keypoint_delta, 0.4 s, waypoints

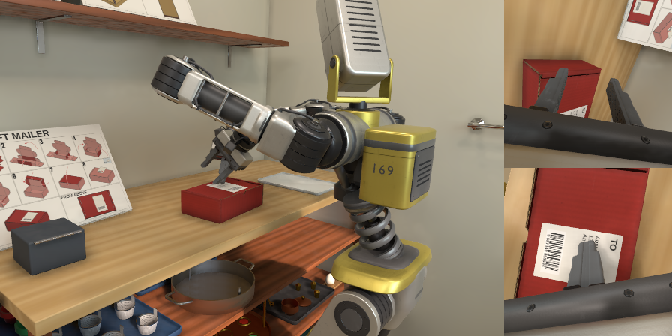R -90 317 1258, -16 86 -49, -97 -6 22, 0. L -108 255 1095, -64 73 26, -61 -68 41, 52. Base. Camera 1274, 1 21 98, 100 -3 0

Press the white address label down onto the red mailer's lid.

R507512495502501500502501499 L392473431512533491552528465 B500500500
